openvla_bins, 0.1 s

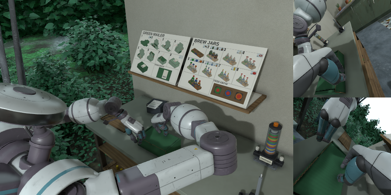R 93 207 1373, 25 74 63, -73 -29 63, 12, tips 21 34 153, 23 80 155, 9 54 93. L -52 250 1318, 16 81 56, -90 -11 42, 0, tips 21 -44 153, 24 -71 155, 9 -55 93. Camera 918, -7 -88 -46

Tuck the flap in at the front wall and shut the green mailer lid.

128 126 127 128 128 128 24 128 128 128 128 128 128 128 128 128 122 123 129 137 138 128 0 128 128 128 128 128 128 128 128 128
